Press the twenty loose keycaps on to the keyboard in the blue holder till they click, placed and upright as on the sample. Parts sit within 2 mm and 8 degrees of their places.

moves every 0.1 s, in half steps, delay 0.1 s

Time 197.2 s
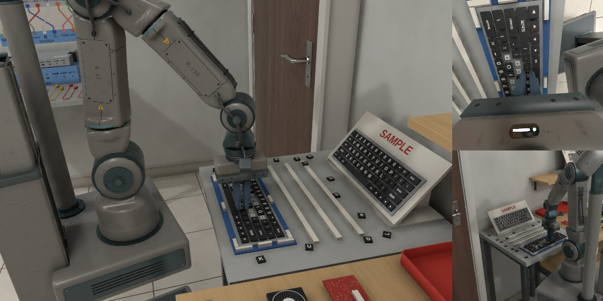C526 R503626430500600500401500483005e440506438

R499512502
R500520500
R501518498
hold
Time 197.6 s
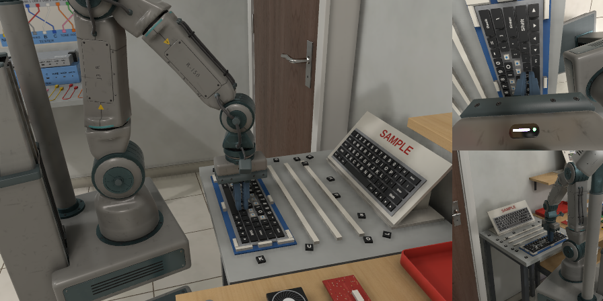C526 R503627431500600500401500483005e441506439

hold
R501496498
R499484504500498500520
R492474525500482500500
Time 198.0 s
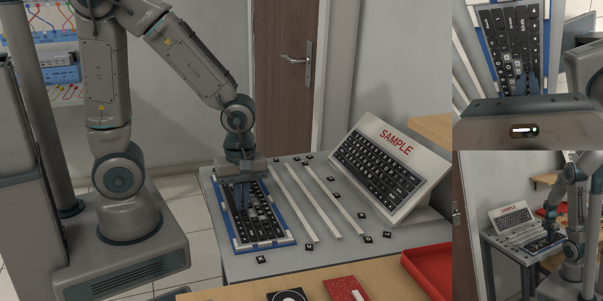C526 R503626431500600500402500483007e440506438

R484474551500462500500
R475478580500442500500
R470484600500426500500
R465490609500418500500
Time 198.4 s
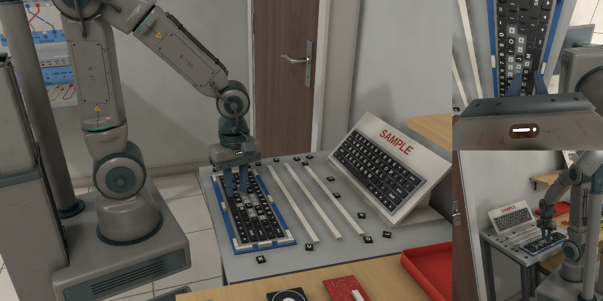C526 R499622445500600500414500448025e432506437

R465496611500416500500
R465500611502418501500
R467504611502418501500
R468512607502422501500
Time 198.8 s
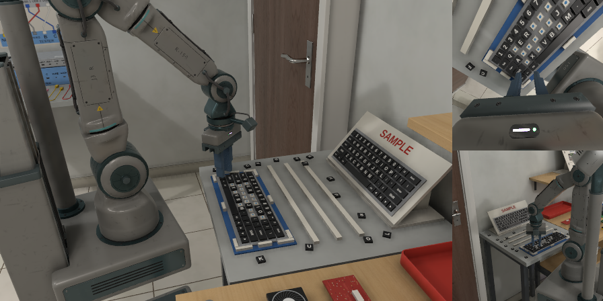C526 R493621464500600499450499413025e430506437

R471516598502428501500
R478520571502446501500
R486520544502466501500
R493514521
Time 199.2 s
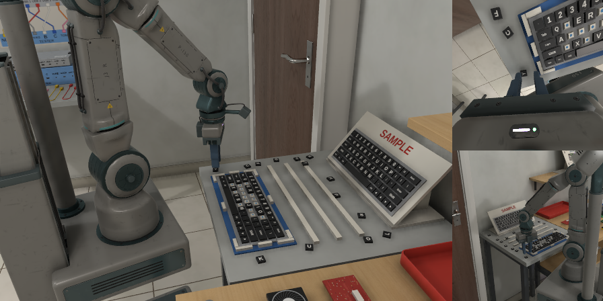C526 R488624481500600500493500400025e435506442

R498506508500496500500
R500500500
hold
hold
hold
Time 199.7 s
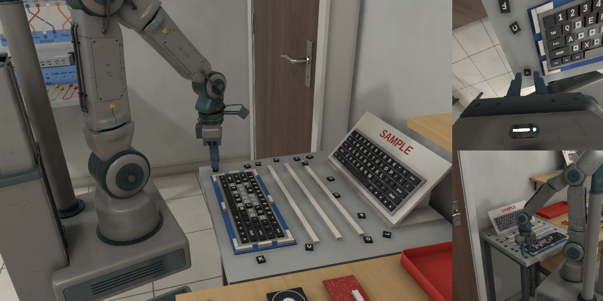C526 R487626483500600500496500400025e437506443

hold
R500514500
R502526501501500503500
R500524500
R500514500
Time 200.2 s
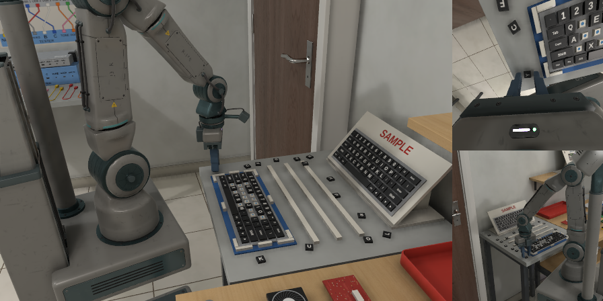C526 R487629483499600500496500400025e440506446

hold
hold
R502500501
R502500501500500500486
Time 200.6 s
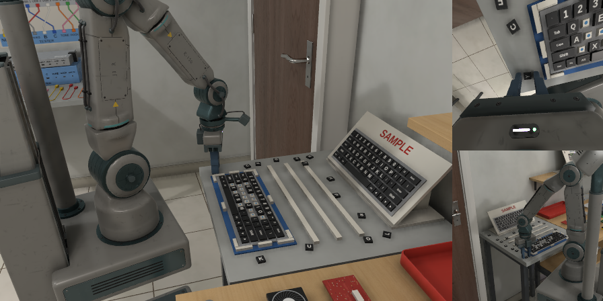C526 R487630483499600500496500400025e441506446

hold
hold
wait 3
R500484500
R501470496500502500500
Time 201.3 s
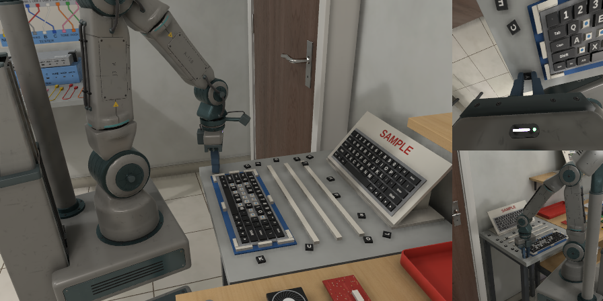C526 R487630483499600500496500400016e440506446

R510462480500518500500
R522466459500538500500
R538472434498560499500
R545480418498574499500
